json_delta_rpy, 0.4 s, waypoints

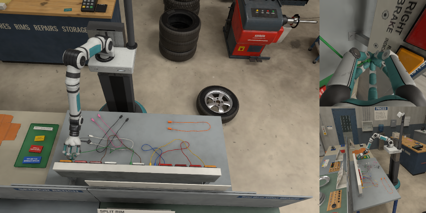R 774 -136 1019, 81 -9 -58, 39 -64 66, 5, tips 0 -16 145, 7 -5 140, 5 5 139, -5 7 141, -15 2 143. Base. Camera 1230 409 2393, -55 1 -84, -4 100 4

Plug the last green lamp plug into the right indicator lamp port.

{"arm": {"position": {"x": 14.4, "y": 0.8, "z": 0.1}, "rotation": {"roll": -0.2, "pitch": -0.1, "yaw": -0.7}, "grip": 0.05, "thumb": {"thumb_x": 0.0, "thumb_y": 22.8, "thumb_z": -15.9}, "index": {"index_x": -18.7, "index_y": 13.3, "index_z": -17.0}, "middle": {"middle_x": -13.2, "middle_y": -15.8, "middle_z": -16.4}, "ring": {"ring_x": 14.1, "ring_y": -19.7, "ring_z": -19.2}, "little": {"little_x": 33.0, "little_y": -7.0, "little_z": -23.0}}, "base": {"forward": 0.0, "left": 0.2, "turn_left": 0.0}}
